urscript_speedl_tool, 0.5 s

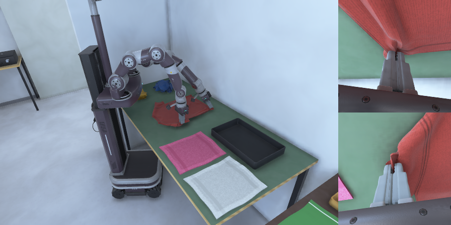R 28 800 1193, -1 100 0, -48 0 88, 4. L 255 820 1406, 47 88 3, -7 0 100, 2. Base. Camera 1629, -4 52 85, 100 7 0

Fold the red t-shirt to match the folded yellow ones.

speedl(in_tool([0.007, 0.040, -0.068, 0.00, 0.00, 0.00]), a=5) # right
rq_move(253) # right
speedl(in_tool([-0.005, 0.014, -0.024, 0.00, 0.00, 0.00]), a=5) # left
rq_move(243) # left
set_base([0.000, 0.000, 0.000])
